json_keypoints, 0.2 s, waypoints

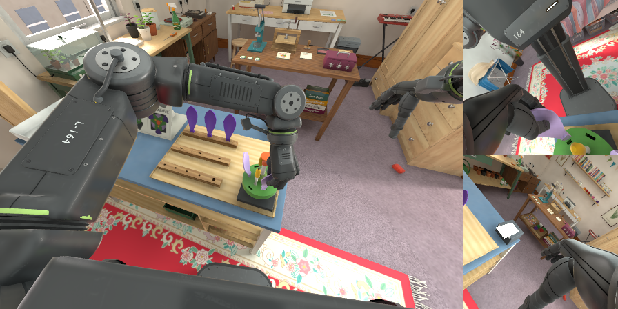R 476 -310 331, 0 0 -100, 100 0 0, 81, tips 13 -10 103, 18 89 104, 3 90 105, -11 90 102, -24 88 86. L 357 -69 198, 7 6 -100, 95 29 8, 0, tips 12 -32 104, 19 -43 105, 4 -42 105, -9 -35 47, -18 -35 43. Base. Head 7 52. Camera 128 7 588, 61 8 -79, 12 -99 0
{"right": {"points": [476.4, -310.4, 451.1, 425.9, -310.4, 331.2, 526.5, -310.2, 331.0], "thumb": [12.5, -10.4, 103.3], "index": [17.8, 89.0, 104.3], "middle": [3.3, 89.6, 105.3], "ring": [-10.6, 89.9, 102.2], "little": [-23.7, 87.8, 85.8]}, "left": {"points": [349.1, -77.1, 317.0, 366.8, -66.4, 198.4, 347.8, -72.2, 196.7], "thumb": [12.4, -32.3, 103.8], "index": [19.3, -43.3, 105.2], "middle": [4.1, -42.5, 104.8], "ring": [-8.8, -35.3, 46.8], "little": [-18.3, -34.7, 42.8]}, "base": [0.0, 0.0, 0.000], "head": [0.120, 0.902]}

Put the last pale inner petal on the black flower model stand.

{"right": {"points": [476.3, -310.1, 451.3, 425.9, -310.2, 331.4, 526.5, -310.0, 331.2]}, "left": {"points": [352.3, -81.7, 311.7, 370.9, -73.1, 193.1, 351.3, -77.9, 191.4], "thumb": [13.9, -48.0, 97.6], "index": [17.3, -34.3, 101.2], "middle": [4.2, -35.0, 100.8], "ring": [-9.0, -35.5, 46.6], "little": [-17.9, -34.7, 42.7]}, "base": [0.0, -0.2, 0.000]}
